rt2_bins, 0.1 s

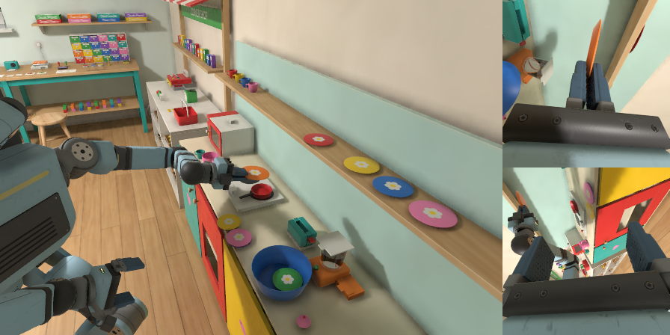R 441 59 212, 39 82 -42, -18 -38 -91, 94. L 561 495 320, 69 68 -24, 17 17 97, 6. Camera 932 -342 872, -33 80 -50, 92 38 1

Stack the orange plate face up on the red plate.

0 128 128 128 128 128 128 0 132 131 145 128 128 128 255
